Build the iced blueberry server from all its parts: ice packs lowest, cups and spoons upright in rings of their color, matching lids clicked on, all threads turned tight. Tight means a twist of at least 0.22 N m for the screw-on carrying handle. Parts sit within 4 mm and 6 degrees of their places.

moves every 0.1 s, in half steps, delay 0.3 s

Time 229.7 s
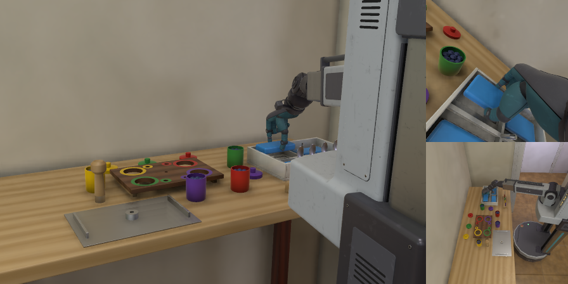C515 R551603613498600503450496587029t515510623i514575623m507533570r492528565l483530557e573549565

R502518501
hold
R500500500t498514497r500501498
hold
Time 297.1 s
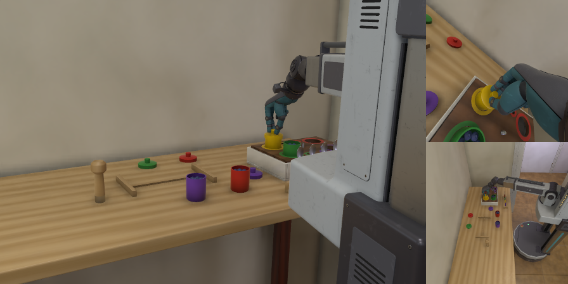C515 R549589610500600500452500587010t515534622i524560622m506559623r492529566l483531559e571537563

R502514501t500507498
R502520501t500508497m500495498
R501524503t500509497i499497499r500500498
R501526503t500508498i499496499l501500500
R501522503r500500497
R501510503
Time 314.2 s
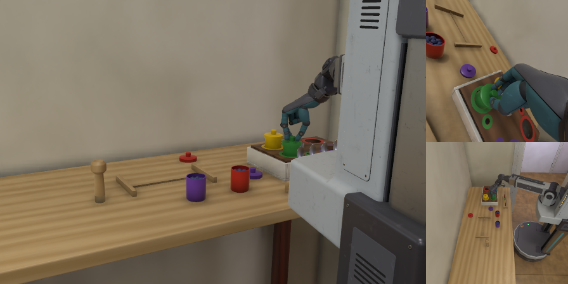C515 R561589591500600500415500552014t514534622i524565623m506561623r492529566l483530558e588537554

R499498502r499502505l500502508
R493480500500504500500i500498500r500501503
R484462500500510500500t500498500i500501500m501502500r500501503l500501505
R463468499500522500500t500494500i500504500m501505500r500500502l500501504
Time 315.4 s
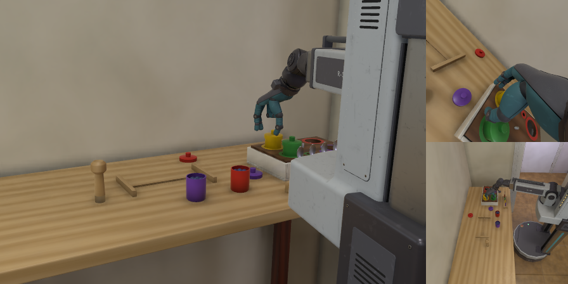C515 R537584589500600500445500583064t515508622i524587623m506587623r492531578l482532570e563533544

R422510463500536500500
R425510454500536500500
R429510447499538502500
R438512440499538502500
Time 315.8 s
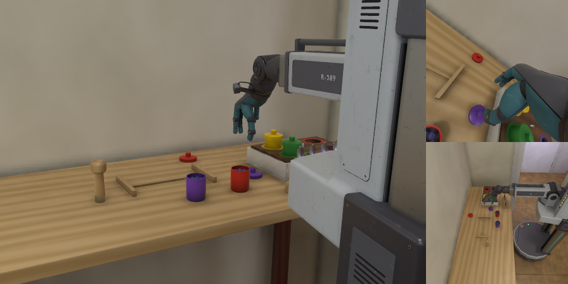C515 R519586582501600500470500595066t515507622i524589623m506588623r492531578l482532570e543534535

R442512436499536502500
R450510431499536502500l500500501
R455510427499538502500
R463512425497538501500
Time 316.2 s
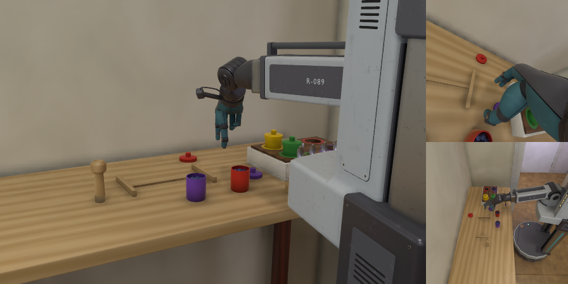C515 R505589569500600500498500600067t515507622i524589623m506588623r492531578l482532570e526536522

R469514426497536501500
R473516427497536501500
R475520428497536501500
R480526435497534501500
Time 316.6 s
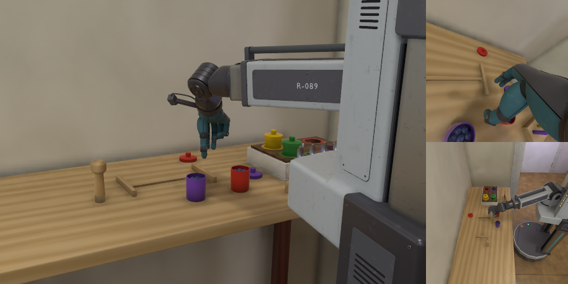C515 R495591550500600501529499596067t515507622i524589623m506588623r492531578l482532571e513538509

R486526445497530501500
R493516468496518500500
hold
R501502503
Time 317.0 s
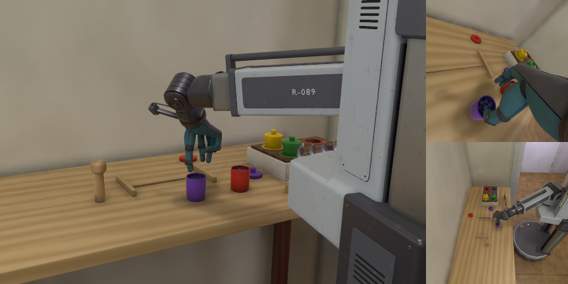C515 R491596537499600502549499587067t515507622i524589623m506588623r492531578l482532571e503542498

hold
R501500503500500500500
hold
hold
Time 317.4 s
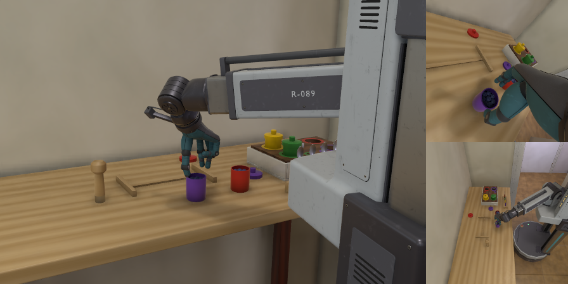C515 R491597535500600500552500586067t515507622i524589623m506588623r492531578l482532571e502543498

hold
R504518505
R506536506m500498500
R504536505t500503500i500497500m500495500
R501530503
R501516503t500503500i500496500m500495500
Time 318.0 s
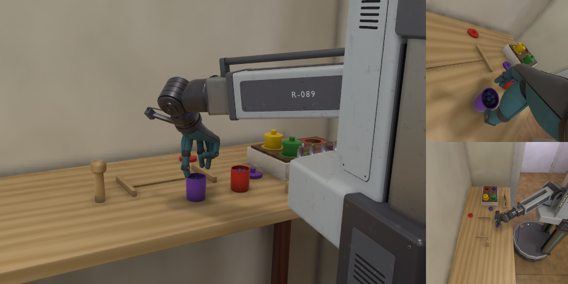C515 R491599536500600500551500586067t515507622i524589623m506588623r492531578l482532571e502546498

R501506503t500503500i500496500m500495500
Rt500503500i500495500m500495500
Rt500503500i500495500m500495500
Rt500503500i500496500m500495500
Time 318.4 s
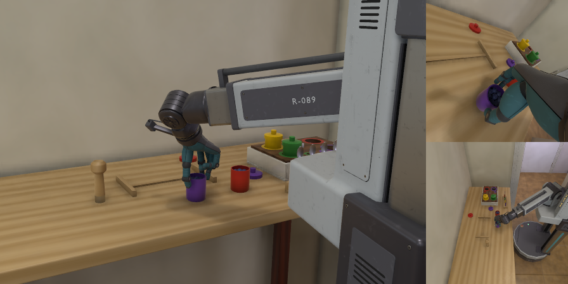C515 R491605536500600500551500586059t515510622i524585623m506583623r492531578l482532571e502549498

Rt500504500i500496500m500495500
Rt500504500i500495500m500495500
Rt500499500m500500499
Ri500495500
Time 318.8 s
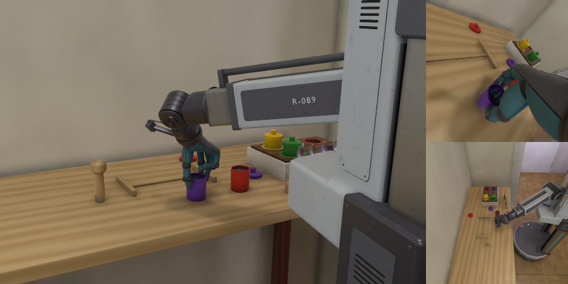C515 R491605536500600500551500586050t515513622i524580623m506577623r492531578l482532571e502549498

Rt500503500i500499500m500498500
Rt500509499i500497500m500495500r500499497l501500499
Rt501514498i499496499m500493499r500499496l502499496
Rt501514498i499494499m500493498
Rt501514498i499493499m500491498r500499496l502499496
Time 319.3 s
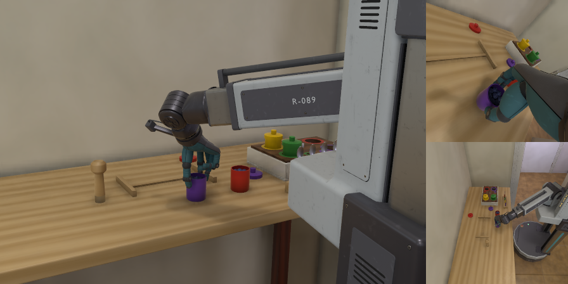C515 R491605536500600500551500586047t515513622i524576623m506576623r492531578l482532570e502549498

R504496505r500499496l502499496
R510472515500498500500r500499496l501499496
R520450530500496500500m500492498r500499496l501499496
R535442551500492500500r500499496l501500497
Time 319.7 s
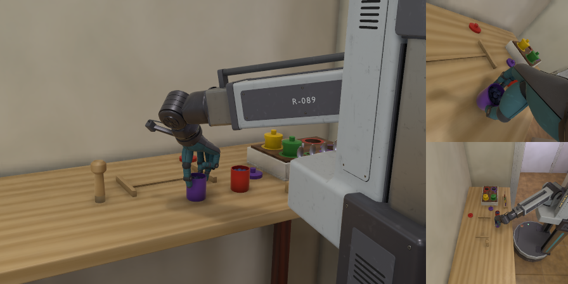C515 R491605536500600500551500586045t516515622i524575623m506575623r492530575l483531566e502549499

R547444569500490500500r500499496l501500497
R554450578500490500500r500499496
R557454580500490500500
R560460579500488500500r500500496l500501499
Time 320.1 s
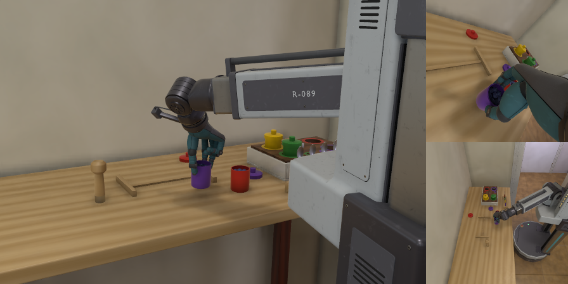C515 R497594544500600500548500588045t515514622i524575623m506575623r492529570l484530561e509540506

R563466579503488499500
R567470579503490499500
R571476576502490501500r500500497l500501499
R576476572502490501500
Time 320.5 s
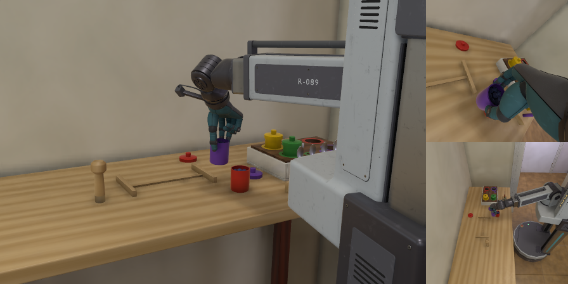C515 R509585561500600499540501592045t515515622i524575623m506575623r492528567l484530558e522532519

R581476568501490498500
R585478564501490498500t500514498r499500497
R586478559503488499500
R589478554503488499500
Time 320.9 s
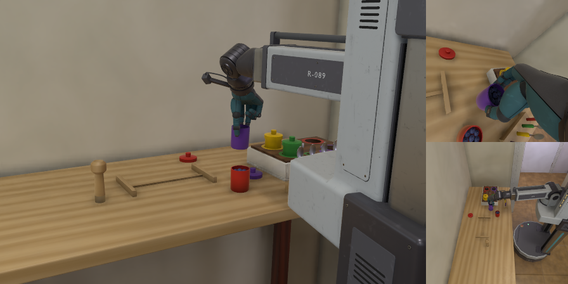C515 R527578579500600499532501595045t515515622i524575623m506575623r492528565l483531557e537528531

R592480549500490500500
R597484545500490500500
R598492543503490499500
R597504540501490498500
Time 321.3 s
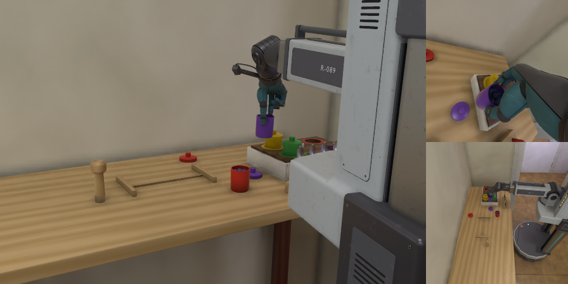C515 R547574591500600499523501597045t515514622i524575623m506575623r492528564l483531556e554524541

R596516538501488498500
R594526537500488500500
R594532537500488500500
R593538536501488498500
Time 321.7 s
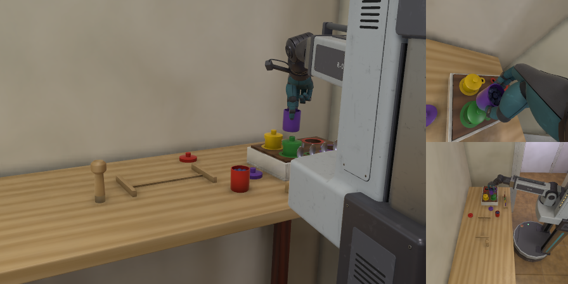C515 R565574599500600500516500599045t515514622i524575623m506575623r492528564l483531556e573525548

R588538535501490498500
R573538529500490500500
R556534523501492498500
R530520513
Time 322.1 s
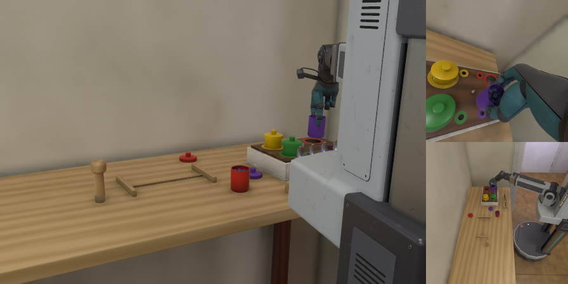C515 R586581607500600500506500600045t515514622i524575623m506575623r492528564l483531556e591531555

R509504505
R500500500500500500500
hold
hold
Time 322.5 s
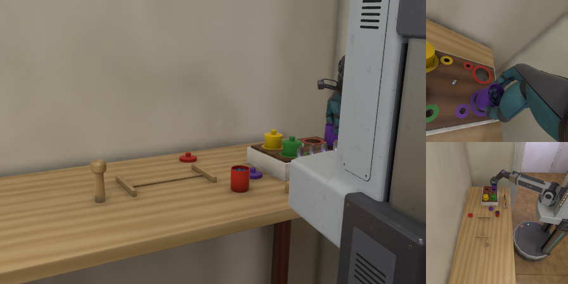C515 R596587611500600500502500600045t515514622i524575623m506575623r492528564l483531556e598535558

R499498502
hold
hold
hold
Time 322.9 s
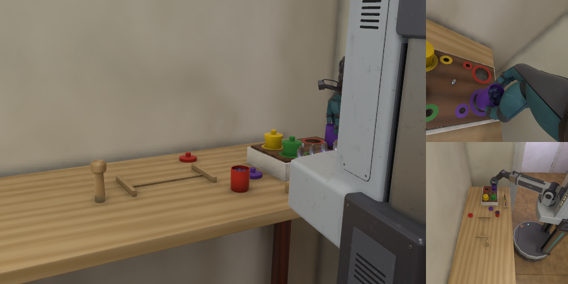C515 R596587611500600500502500600045t515514622i524575623m506575623r492528564l483531556e598535558

R501514503
R501528503
R501530503
R499528502
R500528500
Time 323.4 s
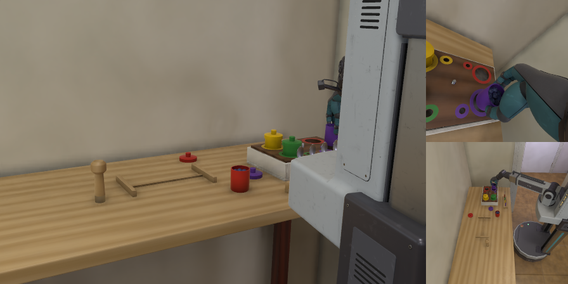C515 R596590611500600500502500600045t515515622i524575623m506575623r492528564l483531556e598537558

R500526500
R501516503
hold
hold
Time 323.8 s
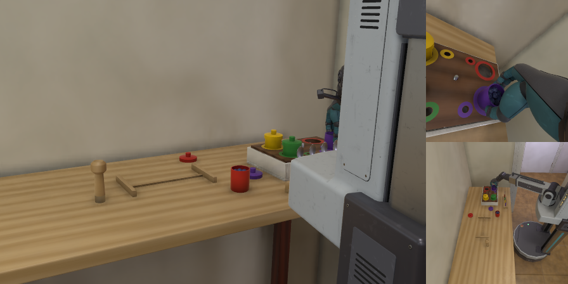C515 R596596611500600500502500600045t515514622i524575623m506575623r492528564l483531556e598542558

R499502502500502500500t500511499i500496500m500494499r500500499
Rt500504500i500499500m500498500
Rt500499500i500501500m500501500r500500499l500500499
Rr499500500l499500500
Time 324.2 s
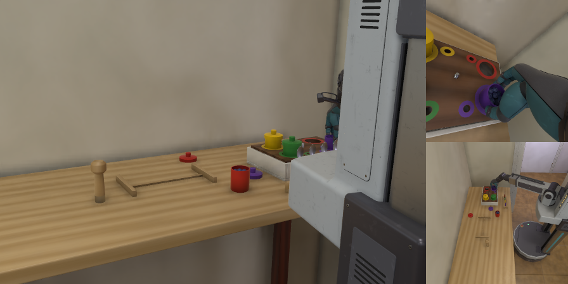C515 R596596611500600500502500600045t515514622i524575623m506574623r492528564l483531556e598543558

Rt500499500i500501500m500501500r499500500l500500501
Ri500501500m500501500r500500501l500500501
Rt500497500i500503500m500503500r501500500
Rt501493499i500508500m500509499r500500503l500500502
Ri500508500m500510499l501499506
Rt500498500m500507500r499502509l500500510
R500496500t500502500i500503500l500500506
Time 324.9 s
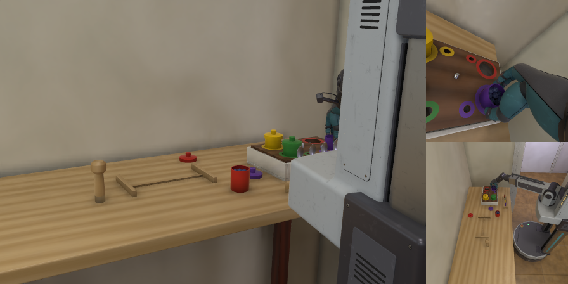C515 R596597611500600500502500600054t515510622i524579623m506579623r492528565l482531557e598543558

R500474500l500502508
R496452500500502500500t500499500i500503500m500502500r500501503l500501506
R470452487500512500500r500501503l500501505
R441464470500522500500r500501503
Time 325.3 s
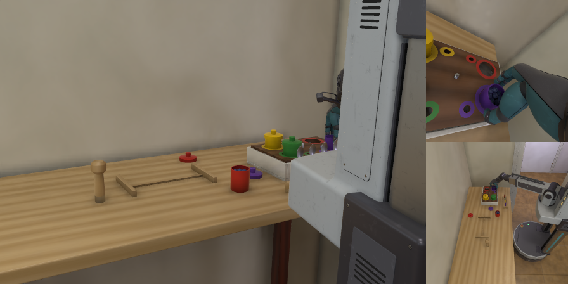C515 R596594611500600500502500600062t515509622i524586623m506586623r491530574l482531565e598541558

R419476460500530500500l500501502
R410482456499534502500
R406486454499534502500
R406490454500534500500
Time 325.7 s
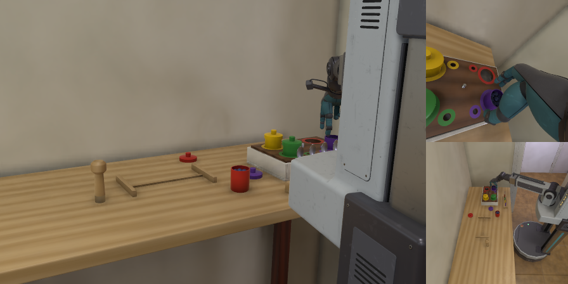C515 R582585604500600500521500598066t515507622i524588623m506588623r491531578l482532570e585534552

R407492453498534499500
R408496451497532501500
R410504445499532502500
R414510441499532502500
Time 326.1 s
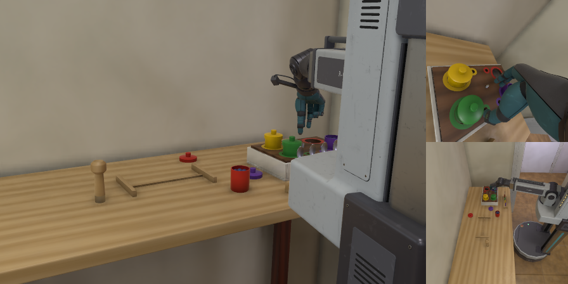C515 R562583593501600501545499589066t515507622i524588623m506588623r491532578l482532570e563532543

R419518436496530502500
R424526432496530502500
R429530428497530501500
R431532427497530501500
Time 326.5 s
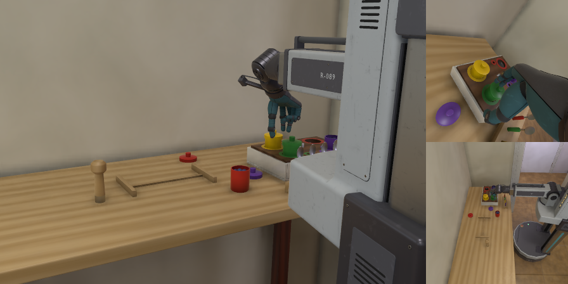C515 R543585579500600501565499576066t515507622i524588623m506588623r491532578l481532570e543533535

R434536427496530502500
R436536428496530502500
R444532437496526502500
R458528452497520501500
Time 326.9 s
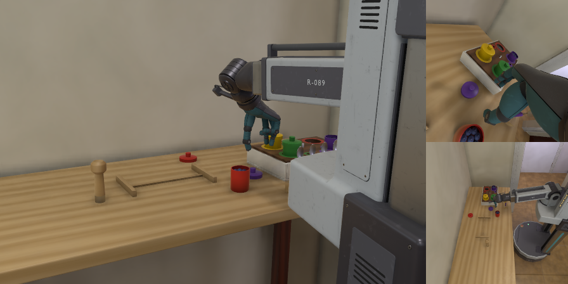C515 R528592562500600501581499559066t515507622i524588623m506588623r491532578l481532570e527538525

R478518473497512501500
hold
hold
R501502503
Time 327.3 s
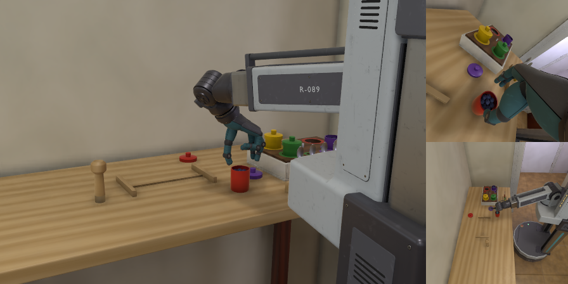C515 R521596553501600501588499548066t515507622i524588623m506588623r491532578l481532570e516543519

hold
R501500503
hold
hold
R502518504
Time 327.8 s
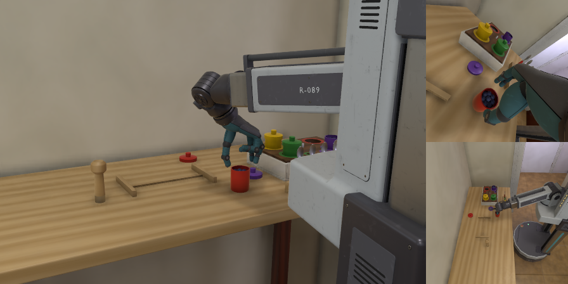C515 R521597553500600500588500548066t515507622i524588623m506588623r491532578l481532570e516543519

R504536505t500502500i500498500m500498500
R504538505t500505500i500495500m500495500
R503530502i500495500
R502516501t500504500i500495500m500495500
R502506501i500495500m500495500
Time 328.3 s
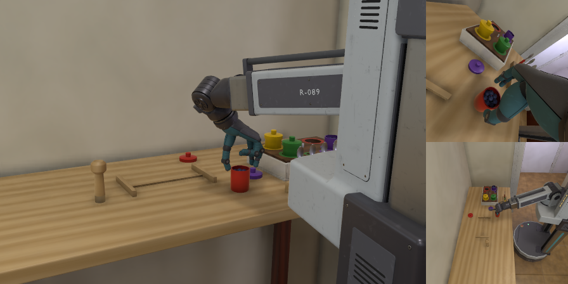C515 R521603553500600500588500548063t515508622i524586623m506587623r491532578l481532570e516548520

Rt500502500i500495500m500495500
Rt500502500i500495500m500495500
Rt500503500i500495500m500495500
Rt500504500i500495500m500495500
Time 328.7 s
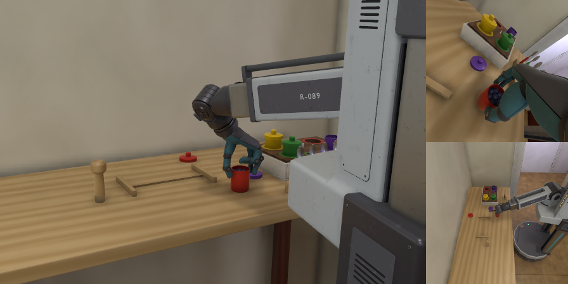C515 R521605553500600500587500548053t515512622i524580623m506580623r491532578l481532570e516550520

Rt500502500i500495500m500495500
Rt500503500i499499500m500499500
Rt500508499i499497500m500498499r500499497l501500498
Rt501514498i499496500m500496499r500499496l502499496
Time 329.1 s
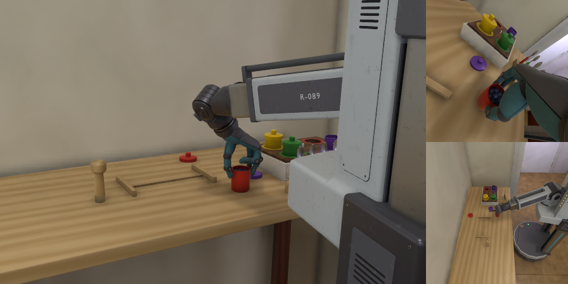C515 R521605553500600500588500548047t515513622i524575623m506576623r491532578l482532570e517549520

Ri499495499m500495498r500499496
Rt501514497i499491499m500492498r500499496l502499496
Rm500491498r500499496l502499496
Rr500499496
R502496504500498500500t501514498r500499496l501499496
R511474513500494500500r500499496l500500496
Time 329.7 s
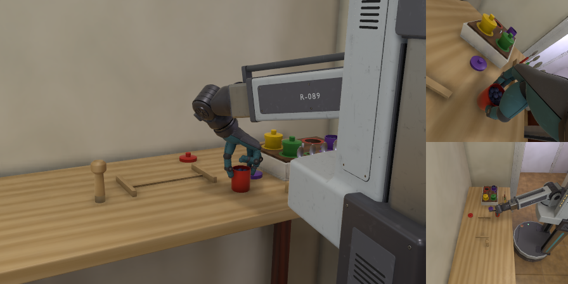C515 R521605553500600500588500548045t515515622i524575623m506576623r491530574l483531565e517549520

R520452526500490500500
R537444545499484502500m500493499r500499496l500500498
R549446559500478500500r500499496l500500498
R556448567500476500500
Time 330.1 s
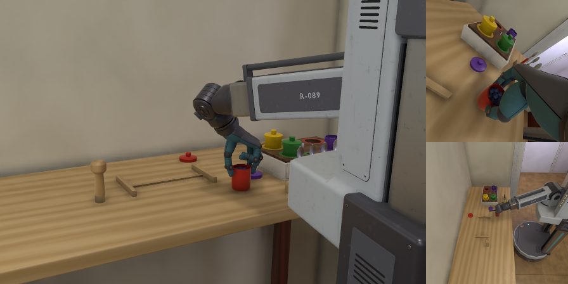C515 R523599556500600500585500552045t515515622i524575623m506575623r492529570l483530560e519545521

R556448567500474500500r500500496l500501499
R556448567503474499500
R557450568503474499500
R557450568503474499500
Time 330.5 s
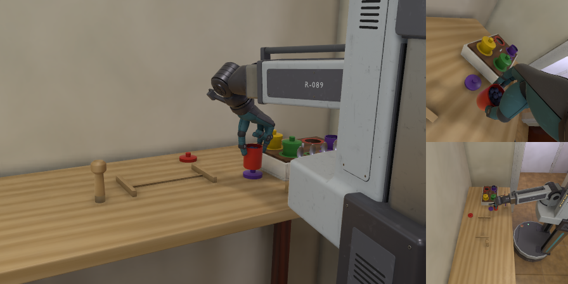C515 R533589567500600499576501564045t515515622i524575623m506575623r492528567l483530557e531535529

R558452571502474501500m500493498r500501497l501500500
R560462572500472500500
R562472576501472498500
R563486579503472499500
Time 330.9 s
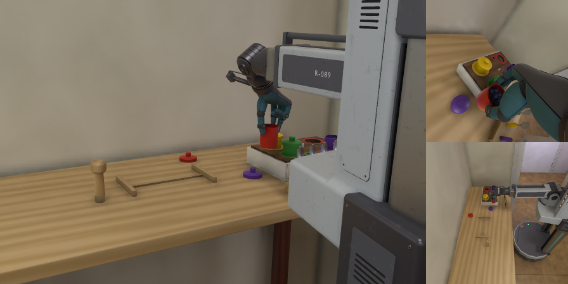C515 R545578582500600500562501578045t515515622i524575623m506575623r492528565l483531557e545527538

R563500579503470499500
R564516577503470499500
R562524576502472501500
R562530576502472501500
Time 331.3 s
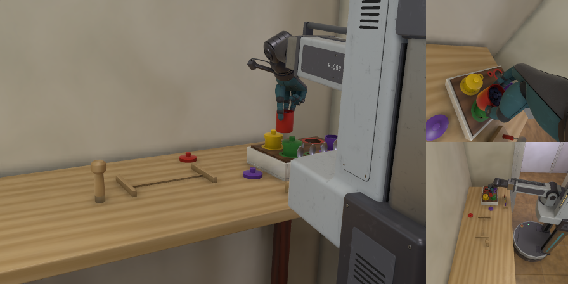C515 R558573598500600499544501590045t515515622i524575623m506575623r492529564l483531556e560524550

R562532576503472499500
R560534575500472500500
R557534573500472500500
R548532561502476501500
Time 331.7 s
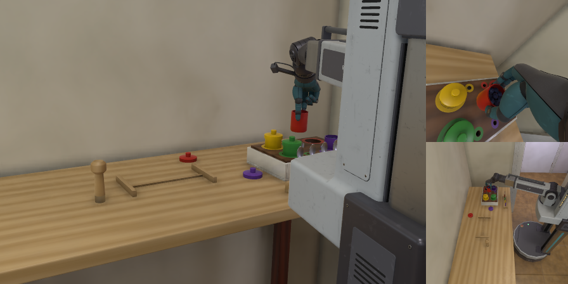C515 R572578615500600500523500597045t515515622i524575623m506575623r492529564l483531556e575529564

R535528546502484501500
R520518526503492499500
hold
R500500500500500500500
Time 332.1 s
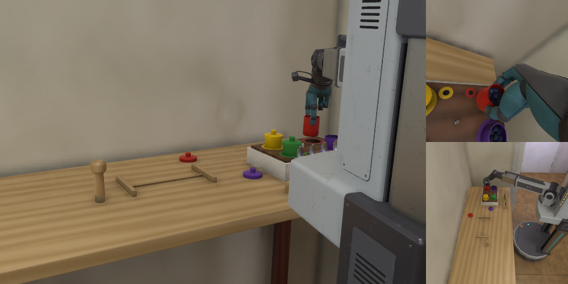C515 R583585629500600500504500600045t515515622i524575623m506575623r492529564l483531556e588534577

hold
hold
hold
hold
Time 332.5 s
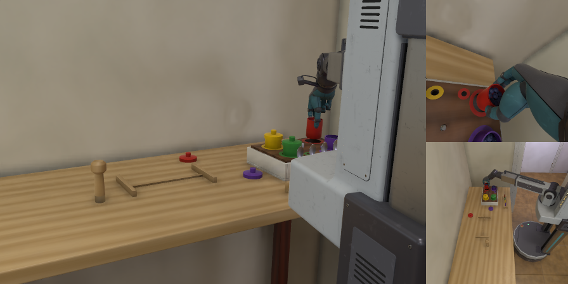C515 R585587631500600500502500600045t515515622i524575623m506575623r492529564l483531556e589535578

hold
R499514502
R499526502
R499530502
R499530502
R500530500
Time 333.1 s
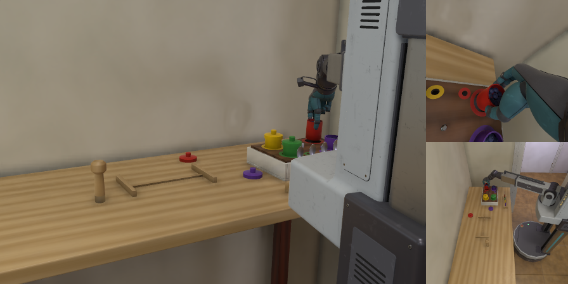C515 R585590631500600500502500600045t515515622i524575623m506575623r492529564l483531556e589537578

R500526500
R500516500
hold
hold
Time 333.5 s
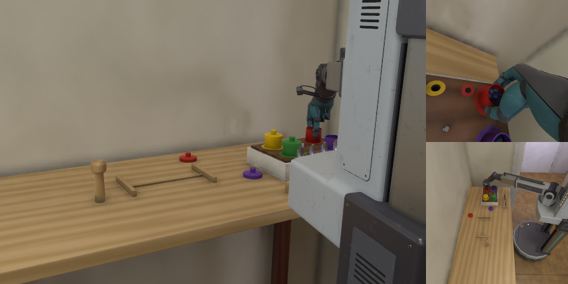C515 R584597631500600500502500600045t515515622i524575623m506575623r492529564l483531556e588543578

Rt500507499i500496500m500496499r500500499
Rt500499500i500499500m500499500r500500499l501500500
R499502502500502500500i500501500m500501500r499500500l499500500
Rt500499500r499500500l499500500
Rt500499500i500501500m500501500r500501500l500500501
